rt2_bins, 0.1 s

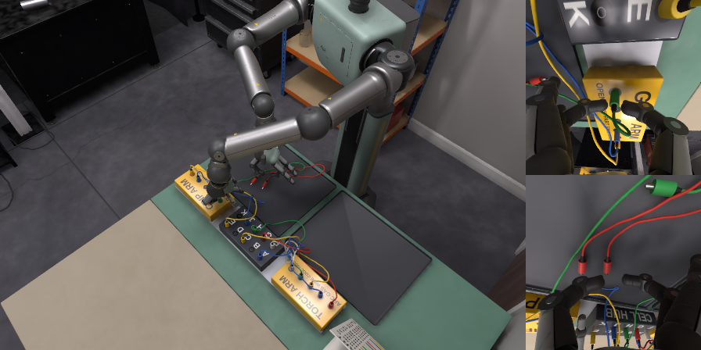R 494 161 55, 9 20 -98, -72 69 7, 22, tips 0 -21 129, 23 103 129, 0 19 131, -23 103 129. L 697 172 72, -1 -24 -97, 99 13 -4, 17, tips 0 19 128, 23 -81 144, 0 -15 131, -23 -81 143. Base. Camera 914 938 1271, -27 -52 -81, -88 47 -1

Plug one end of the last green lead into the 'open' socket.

0 133 129 128 127 127 127 211 128 128 128 128 128 128 128 128 128 128 128 128 127 132 139 128 128 128 181 128 130 128 128 124 125 128 127 128 128 126 127 128 128 128
